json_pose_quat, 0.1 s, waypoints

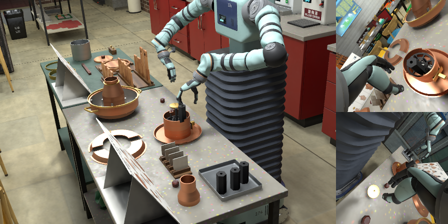R 315 -173 900, 0 1 -100, 1 100 1, 27, tips 13 20 104, 18 59 106, 4 59 105. L 402 222 940, 0 1 -100, -96 27 0, 46, tips 13 -10 104, 18 -68 105, 3 -69 105. Base. Camera 1069 1702 1687, -32 -84 -44, -92 39 -7
{"right": {"position": [0.315, -0.173, 0.900], "rotation": [0.000, 0.005, 1.000, 0.004], "gripper": 0.027, "thumb": [0.013, 0.020, 0.104], "index": [0.018, 0.059, 0.106], "middle": [0.004, 0.059, 0.105]}, "left": {"position": [0.402, 0.222, 0.940], "rotation": [0.003, -0.602, 0.798, 0.002], "gripper": 0.046, "thumb": [0.013, -0.010, 0.104], "index": [0.018, -0.068, 0.105], "middle": [0.003, -0.069, 0.105]}, "base": [0.000, 0.000, 0.000]}

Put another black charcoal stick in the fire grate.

{"right": {"thumb": [0.013, 0.019, 0.104]}, "left": {"position": [0.399, 0.265, 0.934], "rotation": [0.002, -0.666, 0.746, 0.002], "gripper": 0.047, "thumb": [0.012, -0.009, 0.104]}, "base": [0.000, -0.001, -0.001]}
